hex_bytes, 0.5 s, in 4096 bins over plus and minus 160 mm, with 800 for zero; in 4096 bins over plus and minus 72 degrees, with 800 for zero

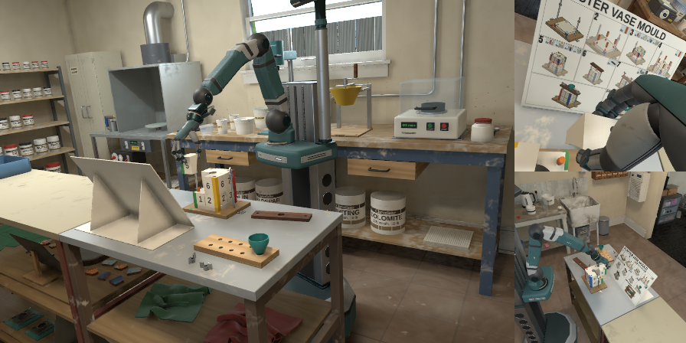R -276 313 1454, 17 98 -12, -89 9 -45, 41, tips 15 20 124, 24 72 125, 7 80 125. Base. Camera 1346, -2 26 97, 100 8 0

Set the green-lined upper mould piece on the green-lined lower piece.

8BB6F584F8038007CEB98800800800800800800800800800800800800
